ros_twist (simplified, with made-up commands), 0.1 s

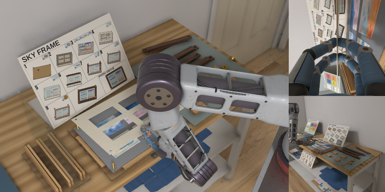R 674 36 917, 93 -35 -15, -15 5 -99, 0, tips 18 -4 146, 18 7 146, -18 6 145, -18 -5 145. Base. Camera 275 754 1919, 35 -60 -72, -86 -50 0

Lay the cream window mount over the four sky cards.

twist: {linear: {x: -0.021, y: 0.005, z: -0.041}, angular: {x: -0.06, y: -0.18, z: 0.01}}
gripper: {position: 0.000}
thumb: {thumb_x: 0.000, thumb_y: 0.000, thumb_z: 0.000}
index: {index_x: 0.000, index_y: 0.000, index_z: 0.000}
middle: {middle_x: 0.000, middle_y: 0.000, middle_z: 0.000}
ring: {ring_x: 0.000, ring_y: 0.000, ring_z: 0.000}
cmd_vel: {linear: {x: 0.000, y: 0.000}, angular: {z: 0.00}}
